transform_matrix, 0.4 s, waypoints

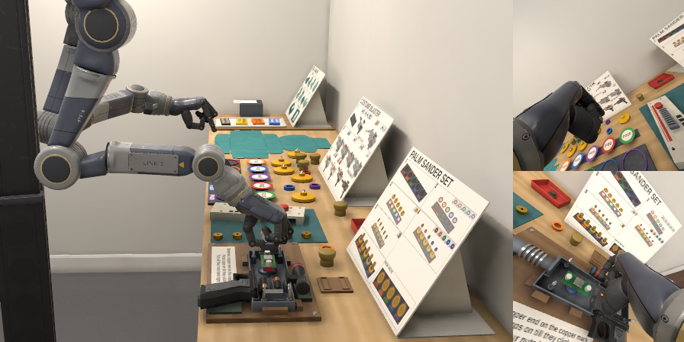R 397 -285 71, 8 -2 -100, 96 -26 8, 7, tips 18 31 106, 18 64 108, 6 44 74, -10 40 66, -21 39 59. L 410 275 219, 62 -16 -76, -74 20 -65, 0, tips 21 -44 80, 17 -48 125, 6 -44 74, -10 -40 66, -22 -39 59. Base. Camera -35 -1524 614, 30 92 -27, 95 -30 1
right matrix: 0.260 0.963 0.077 0.397 0.966 -0.259 -0.022 -0.285 -0.001 0.080 -0.997 0.071; gripper: 0.007; thumb: 0.018 0.031 0.106; index: 0.018 0.064 0.108; middle: 0.006 0.044 0.074; ring: -0.010 0.040 0.066; little: -0.021 0.039 0.059
left matrix: -0.259 -0.737 0.624 0.410 -0.966 0.200 -0.164 0.275 -0.004 -0.645 -0.764 0.219; gripper: 0.000; thumb: 0.021 -0.044 0.080; index: 0.017 -0.048 0.125; middle: 0.006 -0.044 0.074; ring: -0.010 -0.040 0.066; little: -0.022 -0.039 0.059
base: 0.000 0.000 0.000

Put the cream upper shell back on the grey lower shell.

right matrix: 0.158 0.984 0.077 0.409 0.987 -0.157 -0.013 -0.241 -0.001 0.078 -0.997 0.078; gripper: 0.020; thumb: 0.017 0.022 0.107; index: 0.017 0.071 0.108; ring: -0.010 0.040 0.065
left thumb: 0.021 -0.044 0.081; index: 0.017 -0.048 0.124; middle: 0.006 -0.044 0.075; little: -0.022 -0.039 0.060
